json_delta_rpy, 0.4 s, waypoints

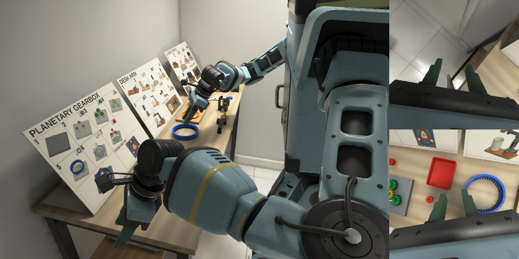R 437 -84 117, 47 22 -86, 41 -91 -1, 32. L 408 477 123, 42 24 -87, 48 -88 -1, 50. Base. Camera 160 769 576, 23 -84 -49, -96 -27 0

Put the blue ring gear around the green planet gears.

{"right": {"position": {"x": 17.4, "y": -99.8, "z": -7.0}, "rotation": {"roll": -0.6, "pitch": 0.8, "yaw": -11.6}, "grip": 0.33}, "left": {"position": {"x": 0.0, "y": 0.0, "z": -0.1}}}
